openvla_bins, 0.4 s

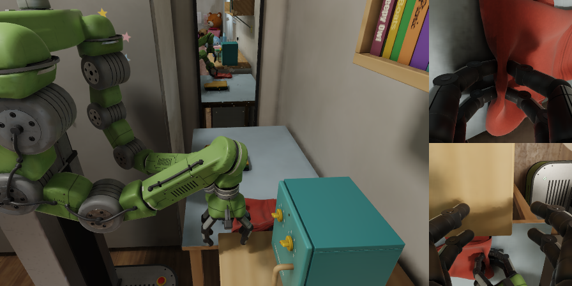R 32 250 684, 2 88 48, -100 3 -2, 70, tips 18 -43 147, 18 43 147, -18 43 147, -18 -43 147. L 73 259 905, 52 74 42, 86 -47 -22, 3, tips 19 11 145, 18 -8 144, -18 -9 144, -18 10 144. Base. Camera 1444, -2 -88 -48

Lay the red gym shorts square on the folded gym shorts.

128 128 128 128 128 128 142 128 128 128 128 128 128 128 128 128 128 128 128 130 113 120 127 122 139 0 128 128 128 128 128 128 128 128 128 128 128 128 128 128 128
